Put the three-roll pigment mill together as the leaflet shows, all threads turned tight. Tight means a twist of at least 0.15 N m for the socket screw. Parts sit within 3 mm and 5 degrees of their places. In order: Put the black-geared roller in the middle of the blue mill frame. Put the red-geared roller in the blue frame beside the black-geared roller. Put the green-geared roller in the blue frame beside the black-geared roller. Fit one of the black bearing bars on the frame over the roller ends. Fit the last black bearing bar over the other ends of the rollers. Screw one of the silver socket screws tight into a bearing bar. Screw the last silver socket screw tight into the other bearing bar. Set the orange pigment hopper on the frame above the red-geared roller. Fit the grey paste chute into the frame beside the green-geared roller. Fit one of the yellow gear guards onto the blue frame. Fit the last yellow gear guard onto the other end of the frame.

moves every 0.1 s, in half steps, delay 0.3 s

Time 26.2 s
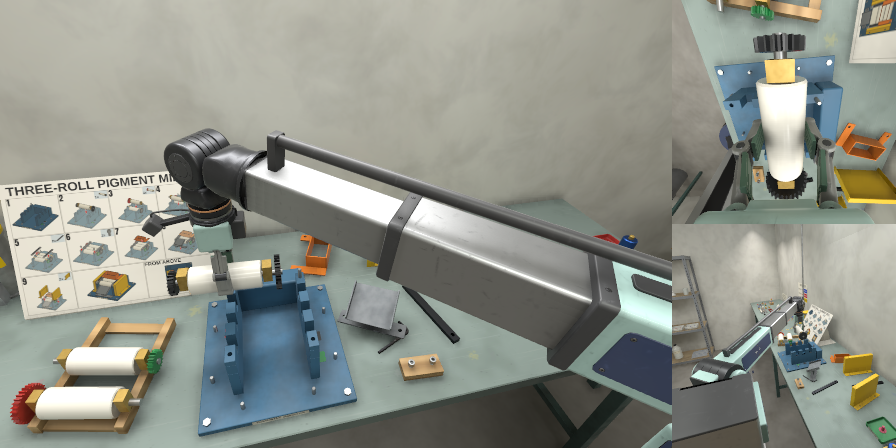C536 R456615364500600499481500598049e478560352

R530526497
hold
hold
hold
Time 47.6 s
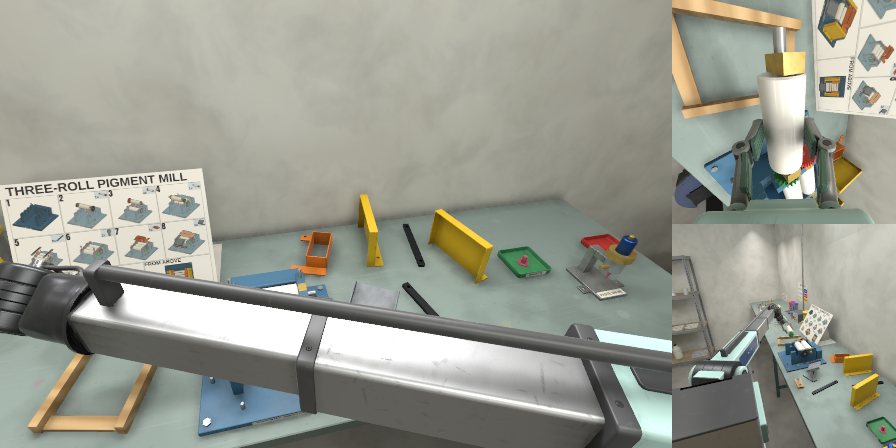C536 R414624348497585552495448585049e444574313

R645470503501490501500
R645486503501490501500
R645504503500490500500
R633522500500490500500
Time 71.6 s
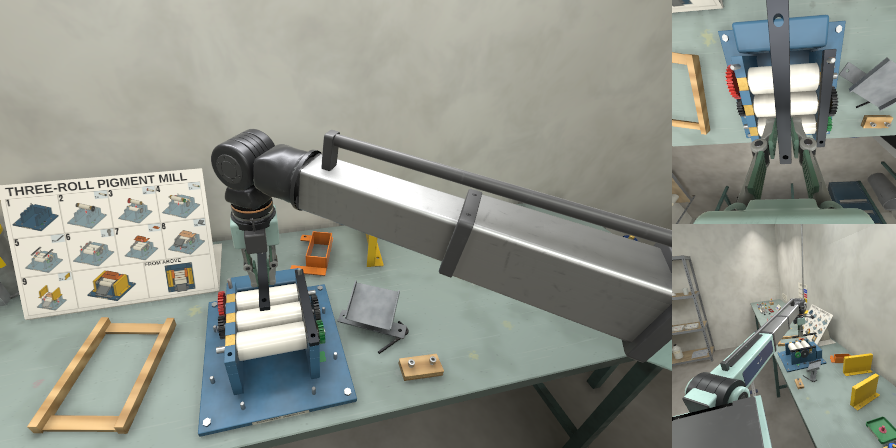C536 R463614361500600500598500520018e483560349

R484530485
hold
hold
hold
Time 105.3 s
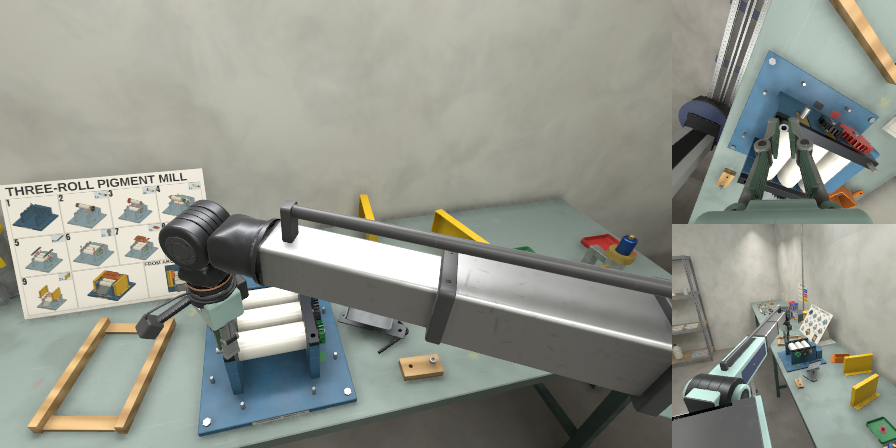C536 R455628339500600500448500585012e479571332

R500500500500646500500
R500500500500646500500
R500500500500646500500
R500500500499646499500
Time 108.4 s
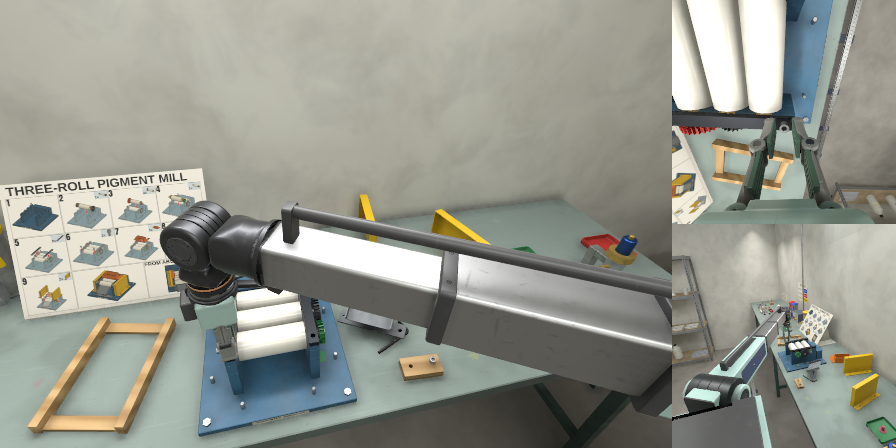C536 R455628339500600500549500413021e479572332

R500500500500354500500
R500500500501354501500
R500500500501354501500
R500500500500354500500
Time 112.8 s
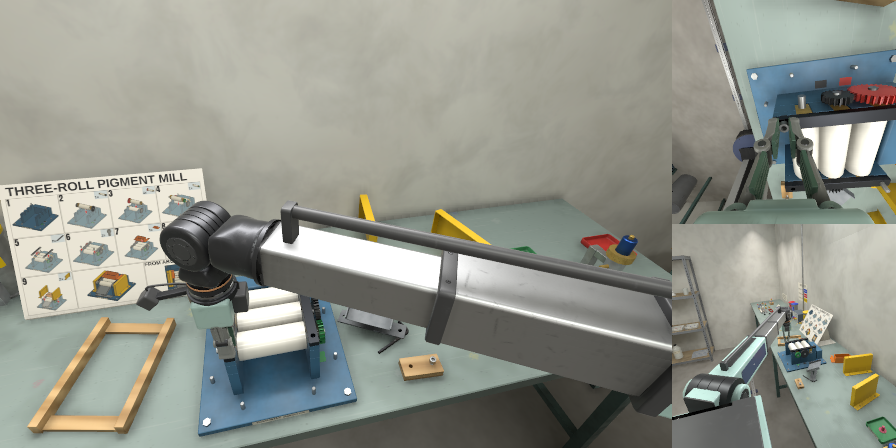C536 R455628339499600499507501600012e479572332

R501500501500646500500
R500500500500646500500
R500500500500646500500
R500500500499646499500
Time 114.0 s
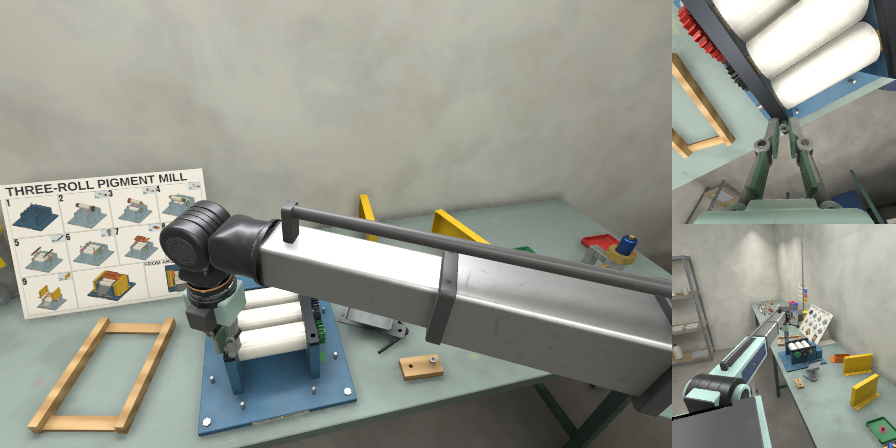C536 R455628339499600500600501490011e479572332

R500502500499562499500
R500502500499584499500
R500502500500568500500
hold
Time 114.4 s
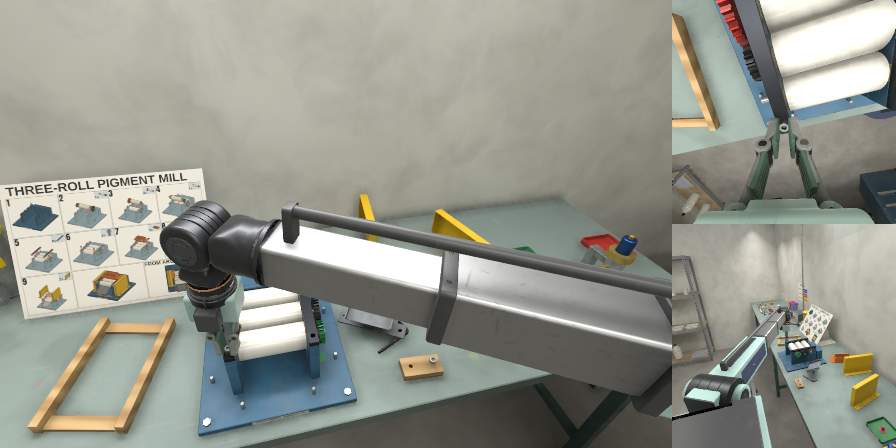C536 R455628339499600500600501491011e479572332

hold
R500502500500506500500
hold
hold
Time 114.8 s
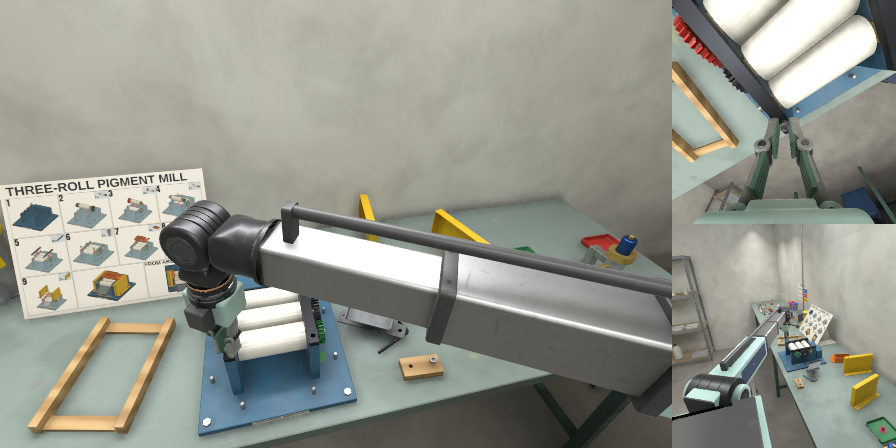C536 R455628339499600500593501463012e479572332

R500502500500502500510
R500502500500502500509
hold
hold
hold
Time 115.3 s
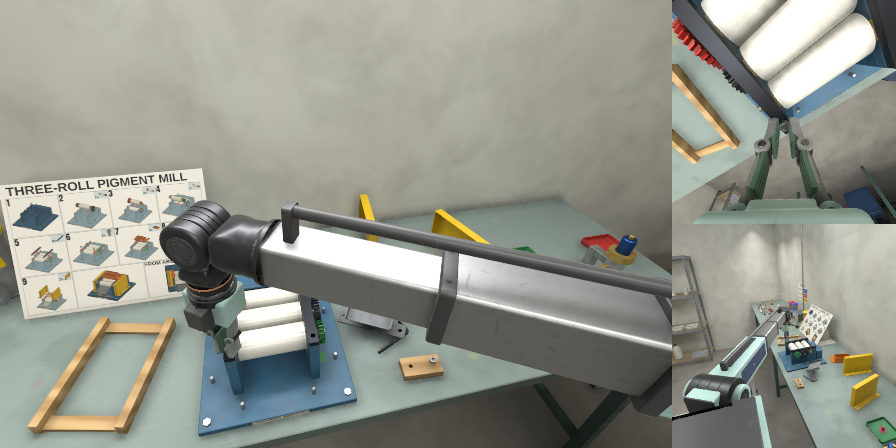C536 R455628339499600500593501462014e479572332

hold
R501482501
R504464501500496500500
R519450503500488500500
R539452505500476500500
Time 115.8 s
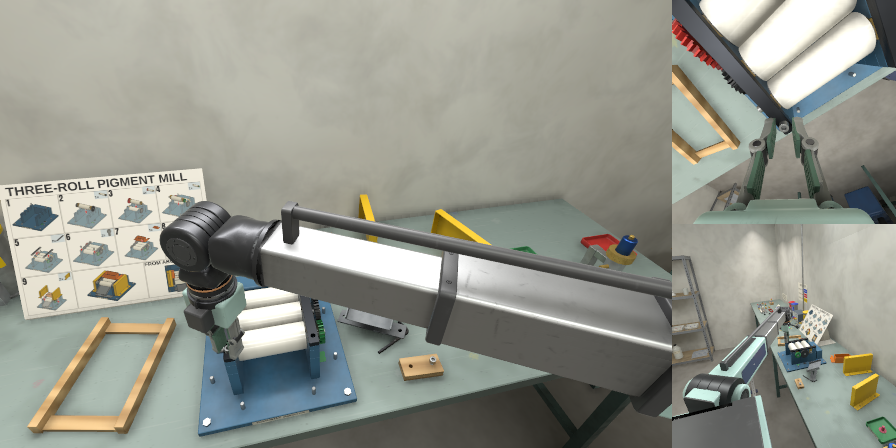C536 R455628339499600500592501462021e479571332

R573460509500458500500
R601470513500440500500
R627484514500426500500
R637496518500418500507
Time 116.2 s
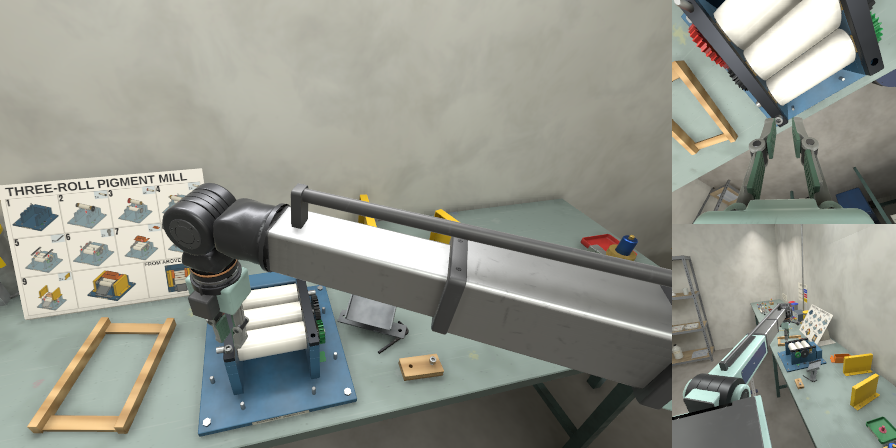C536 R460620340499600500596501473021e484564332

R641508519501416499500
R643516517501416499500
R641524519501416499500
R640530517501416499500
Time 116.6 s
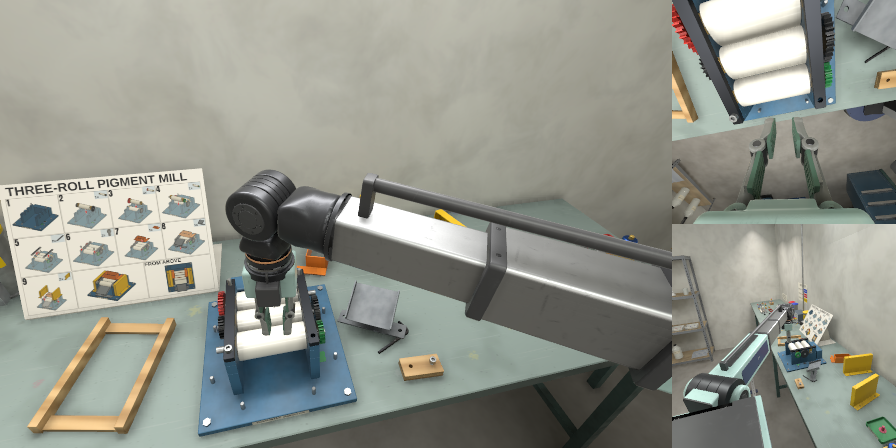C536 R482618343499600499599501516024e505563334

R640536517501416499500
R638542516500416497500
R636550516500418497500
R630556517500420500500
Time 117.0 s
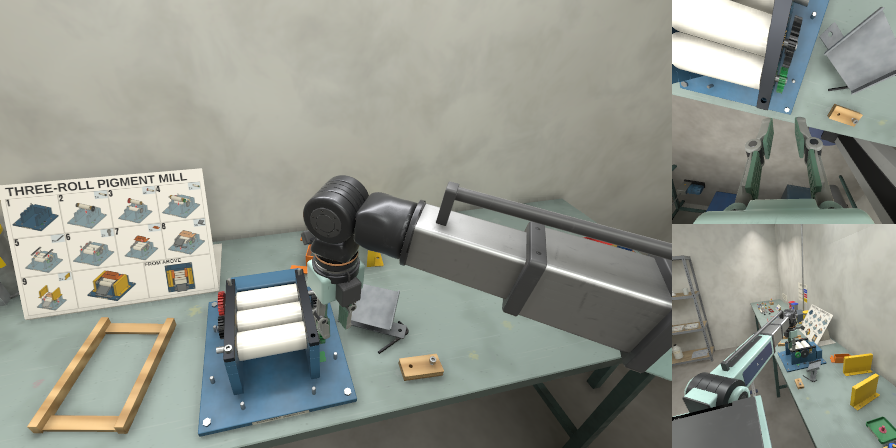C536 R505623346500600500580500560028e528567335

R626564515500424500500
R623570516500426500500
R614574513501432499500
R601572513501438499500
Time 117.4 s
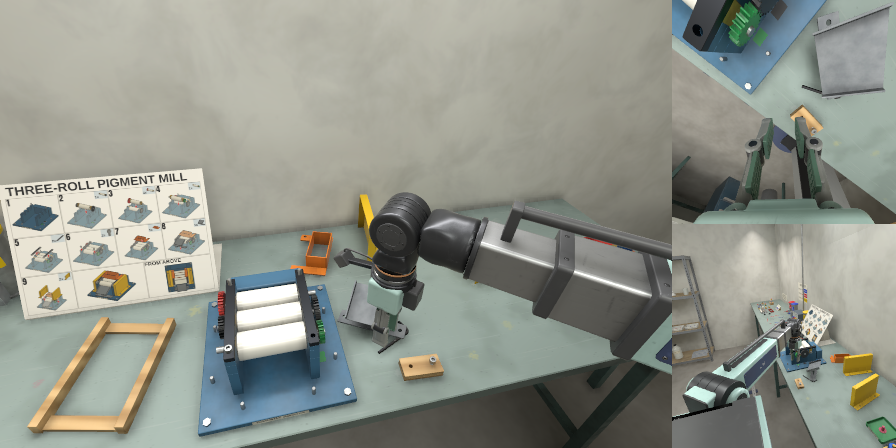C536 R527632349500600500545500589028e549575336

R578562508501452499500
R556548507500466500500
R531528504500480500500
hold
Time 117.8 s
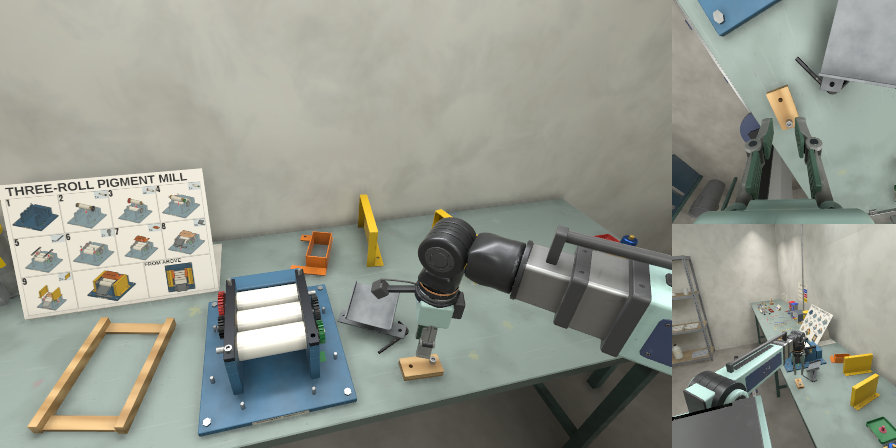C536 R545644351500600500511500599028e565585336

hold
hold
hold
R500516500
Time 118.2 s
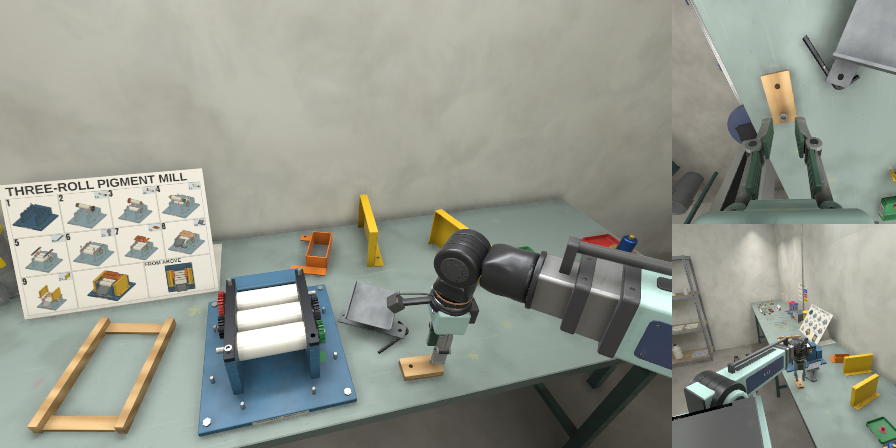C536 R549647351500600500502500600028e568587337

R499530499
R499540499
R499538499
R500526500
hold
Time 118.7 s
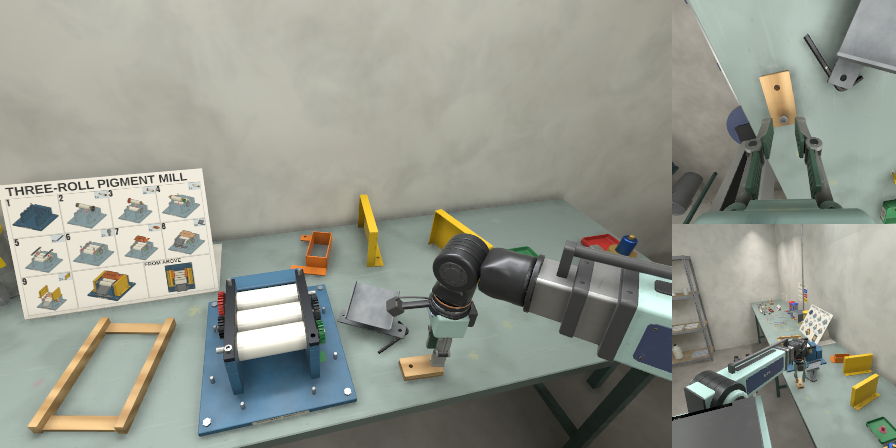C536 R548651351500600500502500600028e568590336

hold
hold
R500500500500500500472
hold
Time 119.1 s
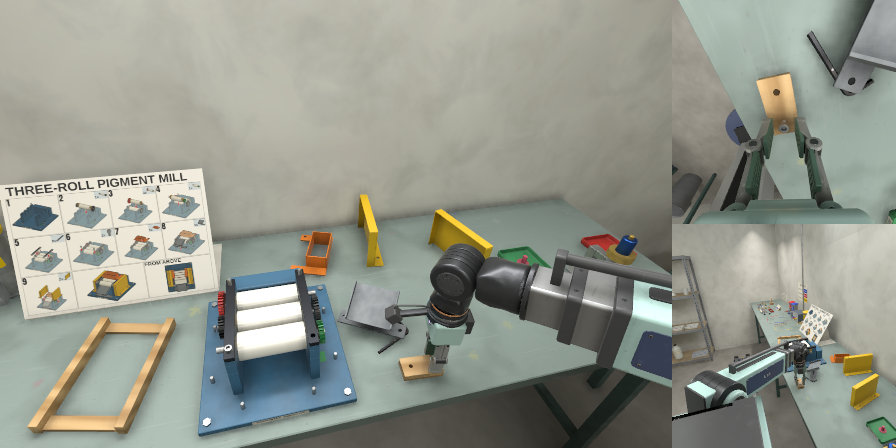C536 R548654351500600500502500600028e568593337

hold
hold
hold
hold
hold
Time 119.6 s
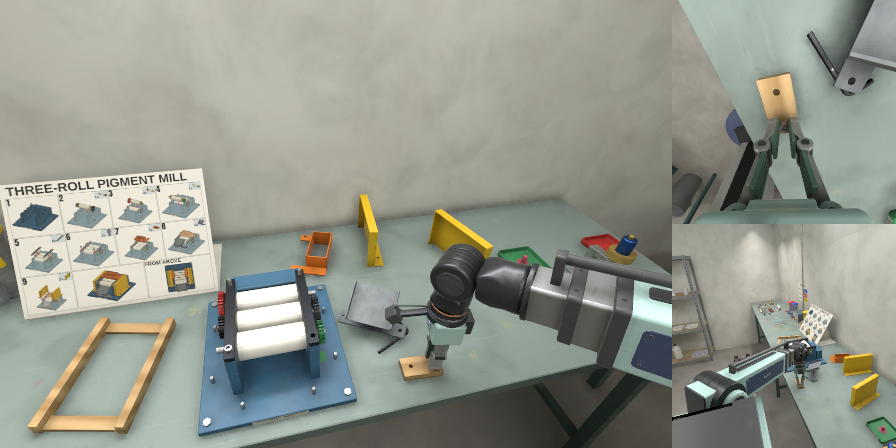C536 R548654351500600500502500600012e568593337

hold
R500482500
R497462500500498500500
R490446499500490500500
R480444498500478500500
R463444496500458500500
R447444496500440500500
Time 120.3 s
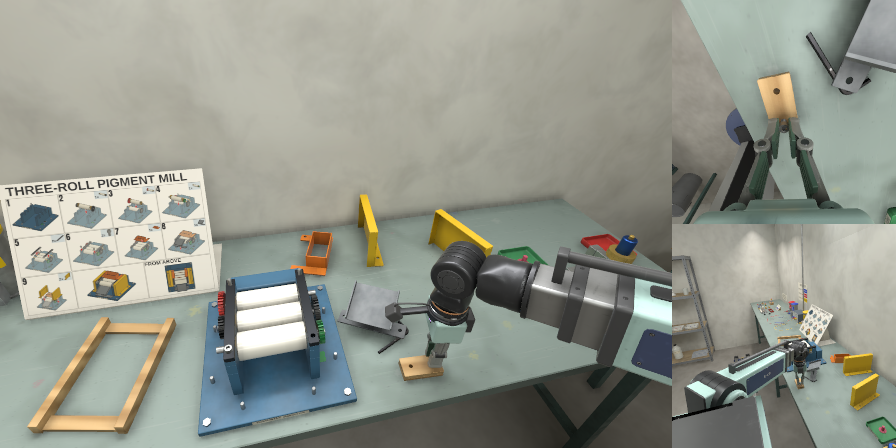C536 R548651351500600500501500600012e568589336

R435446495500428500500
R426448496500420500500
R423450496500418500500
R423450496500416500500
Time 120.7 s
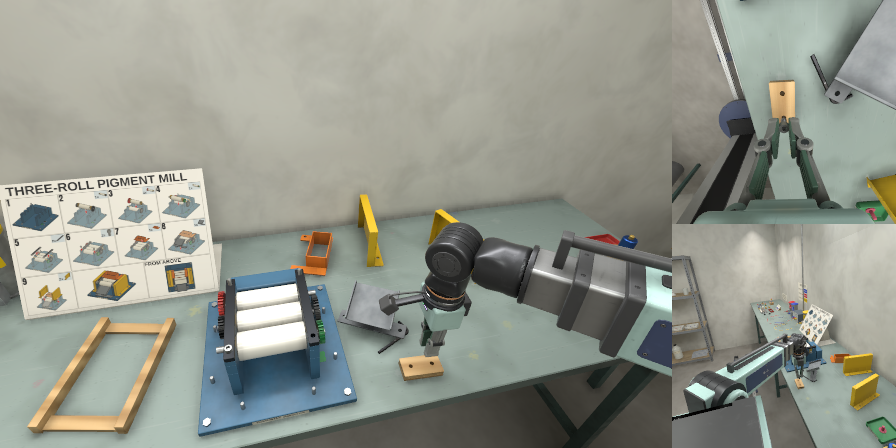C536 R542641351500600500477500597012e561582336

R425452494500416500500
R425454494500416500500
R425456494499416501500
R425456494499416501500
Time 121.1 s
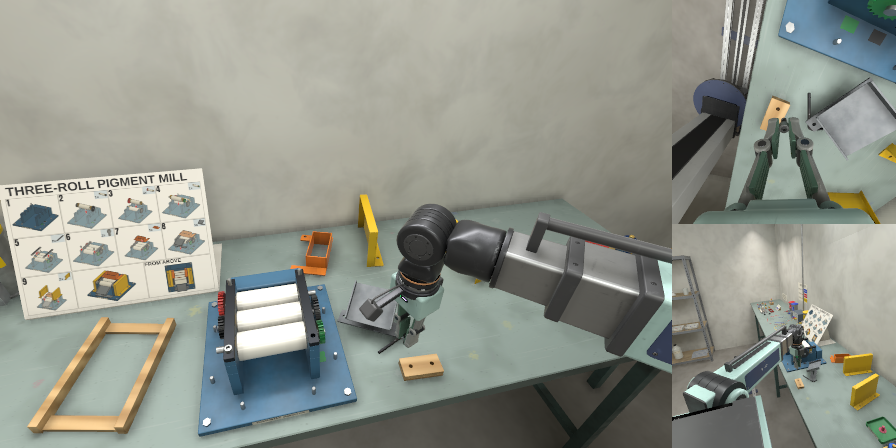C536 R529633350500600500435500576012e549575337

R425456494499416501500
R425460494500416500500
R423462496500416500500
R425468494500416500500
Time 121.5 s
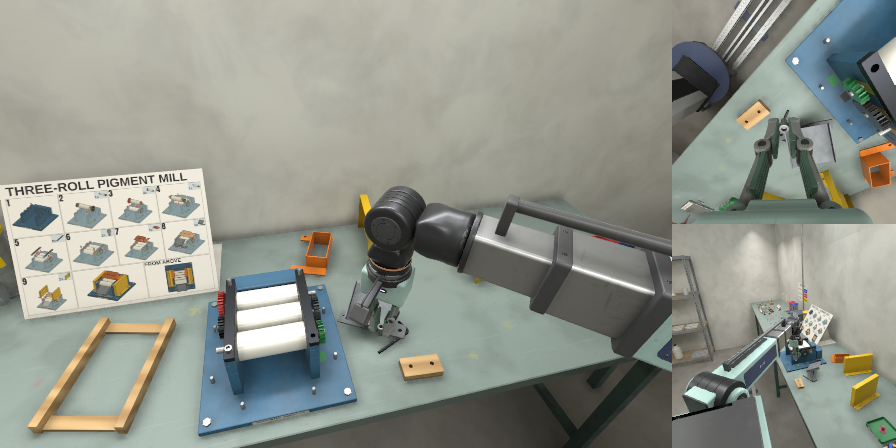C536 R517625349500600500407500537012e537569337

R425474494499416501500
R426482496499416501500
R432496495500422500500
R440510495501432501500
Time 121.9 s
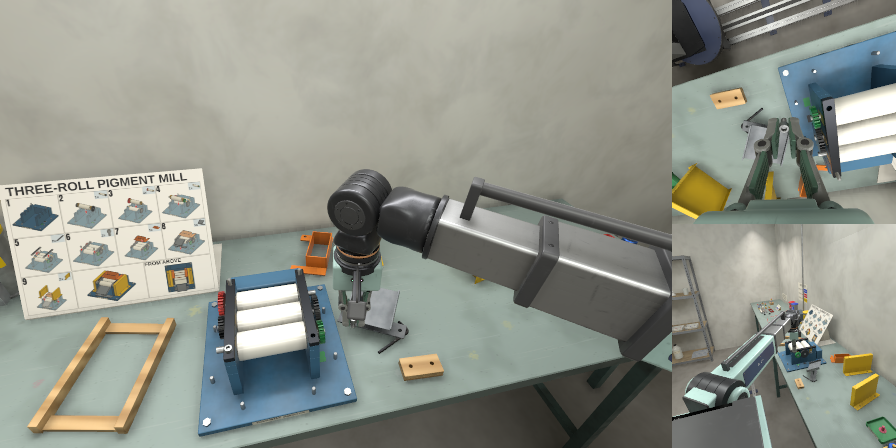C536 R504619348500600500401500490012e525564337

R457524497501452501500
R472530499499470501500
R486524501499484501500
hold
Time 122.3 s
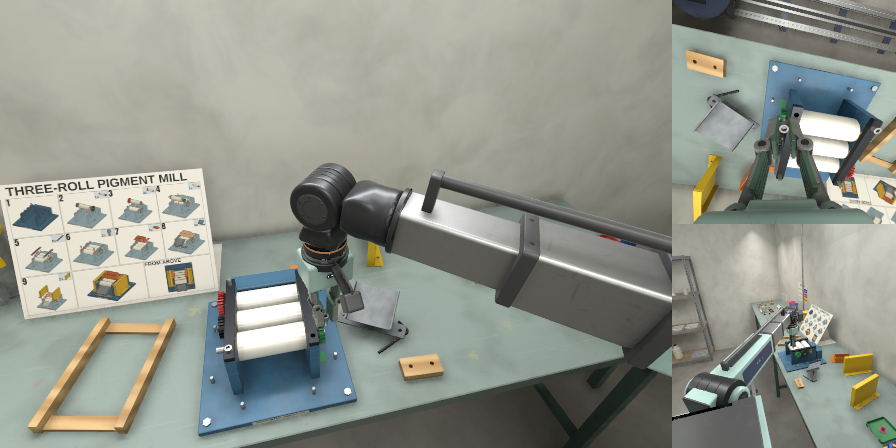C536 R493619347500600500414500449012e515564337

hold
hold
hold
R499502499
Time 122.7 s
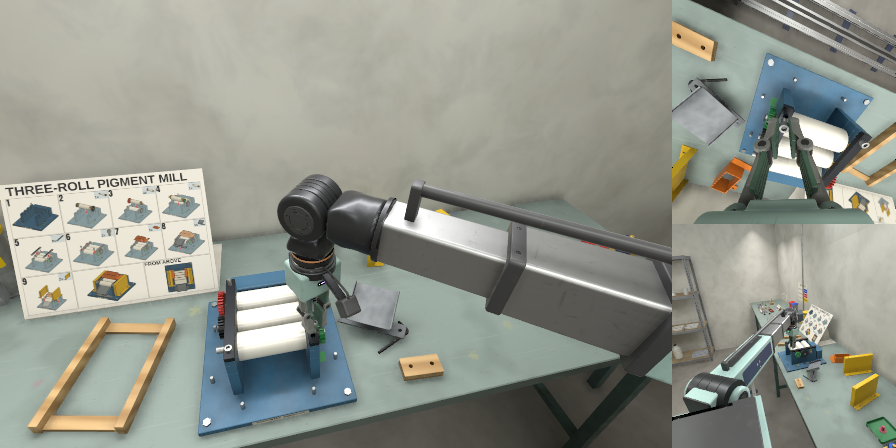C536 R491622347499600500419499441012e514567337

R496506499
R493510499
R494512500
R497514500
R500514500
